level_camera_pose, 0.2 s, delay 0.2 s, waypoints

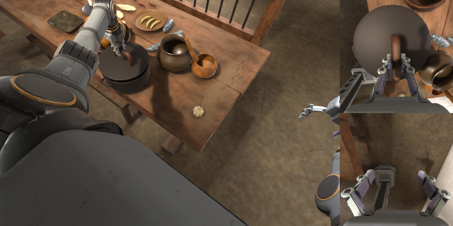R 531 604 264, 0 100 0, 79 0 -61, 106. L -239 635 678, -1 99 15, 62 -11 78, 20. Camera 839, 0 88 47, 100 0 0
R633651316500600500579500439106 L440659420499599515562489578020

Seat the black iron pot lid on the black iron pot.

L441659419498599514562490578000
